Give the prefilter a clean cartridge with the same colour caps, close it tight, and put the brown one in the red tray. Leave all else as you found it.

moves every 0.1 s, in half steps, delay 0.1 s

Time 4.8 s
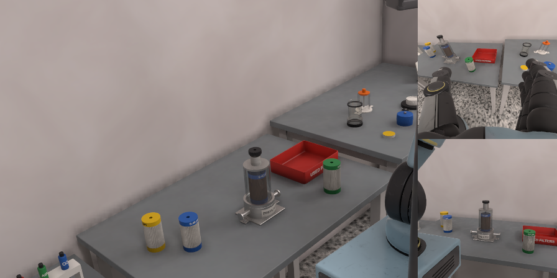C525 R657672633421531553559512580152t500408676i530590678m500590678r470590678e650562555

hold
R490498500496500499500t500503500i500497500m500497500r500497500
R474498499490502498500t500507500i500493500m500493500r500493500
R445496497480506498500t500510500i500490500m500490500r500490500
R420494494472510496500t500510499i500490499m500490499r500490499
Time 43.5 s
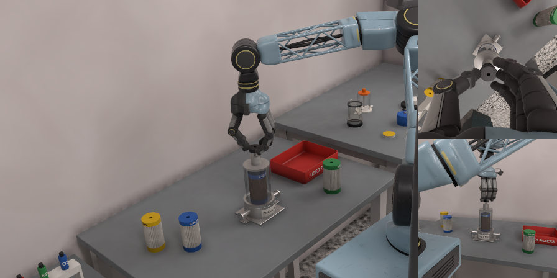C525 R512678624500600500597500476031t500474675i530520677m500529679r470520676e626601609

hold
R500484500
R500470500
R498462500500506500500
R496468499500516498500
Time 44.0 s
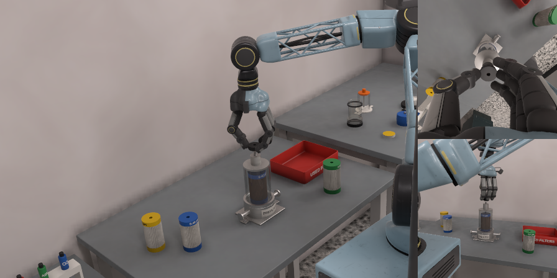C525 R512676624500600500597500476031t500474676i530520677m500529679r470520676e626600608

R489478504500534498500
R480490506500550500500e476474489
R470508508500566500500e463474490
R459522510502576500500e453474492
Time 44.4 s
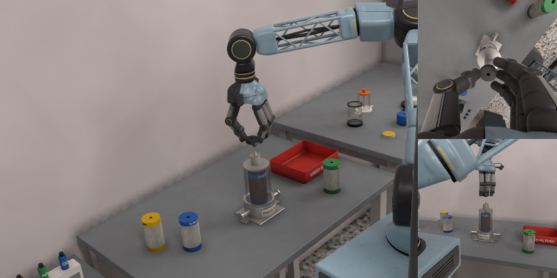C525 R510671624500600500590500456031t500474676i530520677m500529679r470520676e623594605

R453534511502582498500e442474492
R452542513502584498500e440480496
R452550515502586500500e437486497
R450552514502586500500e437490499
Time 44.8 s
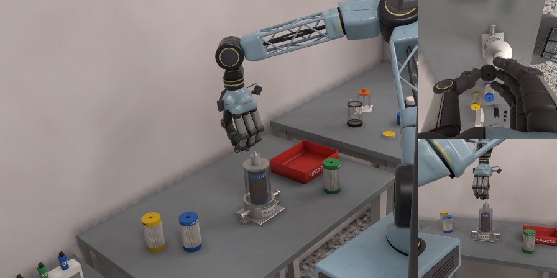C525 R501677627501600500553499415031t500474676i530520677m500529679r470520676e612590604

R451554512502586500500e435494499
R448554514502586500500e433496500
R450556514502586500500e433500500
R448556514502586500500e433504500
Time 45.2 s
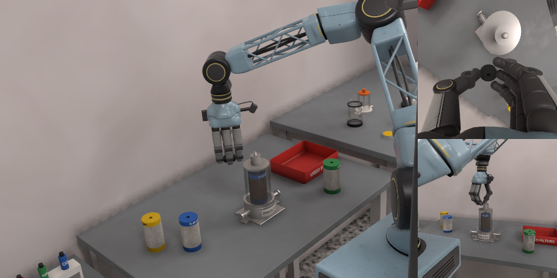C525 R491688629501600500496500400031t500474676i530520677m500529679r470520676e599589604

R451558512502586500500e433508500
R451556512502586500500e433510500
R452558513502584500500e433512500
R452562513502584500500e433516500
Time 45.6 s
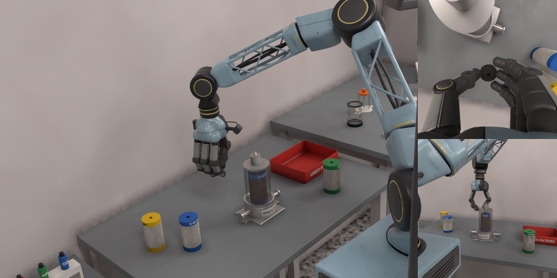C525 R480700632501600500440500420031t500474676i530520677m500529679r470520676e584590604

R452564513502584500500e433520498
R457566510502582500500e435522499
R466564507502572500500e445522499
R474558507502558500500e455520501
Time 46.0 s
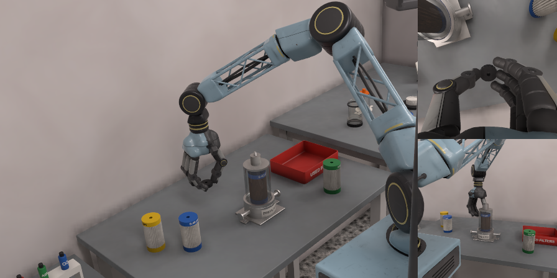C525 R471712635500600499406500466031t500474676i530520677m500529679r470520676e570595605

R485548503502540500500e469516502
R493542503502526500500e481514504
R500546500e488520508
R500554500
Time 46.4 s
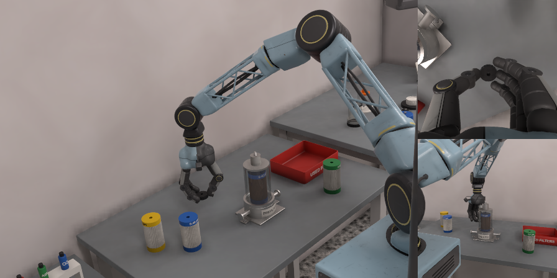C525 R467723636500600500400500498031t500474676i530520677m500529679r470520676e563599605

R500548498t500507499m500487496
R500534498
R502516500
hold
